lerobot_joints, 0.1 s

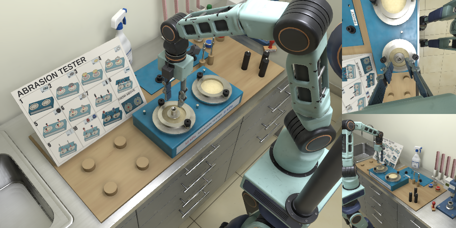R joints -58 17 -47 110 14 60 85, 434 130 199, 0 0 -100, -98 -17 0, 42. Torso joints 426. Base. Camera -91 670 1002, 46 -46 -76, -70 -72 1
{"j1.pos": -58.2, "j2.pos": 17.0, "j3.pos": -47.2, "j4.pos": 109.6, "j5.pos": 14.3, "j6.pos": 59.7, "j7.pos": 84.9, "grip.pos": 31, "t1.pos": 425.9, "forward.pos": 0.0, "left.pos": 0.0, "turn_left.pos": 0.0}

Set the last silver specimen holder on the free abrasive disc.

{"j1.pos": -58.1, "j2.pos": 17.0, "j3.pos": -47.3, "j4.pos": 109.7, "j5.pos": 14.4, "j6.pos": 59.6, "j7.pos": 84.7, "grip.pos": 31, "t1.pos": 425.9, "forward.pos": 0.0, "left.pos": -3.3, "turn_left.pos": 0.0}
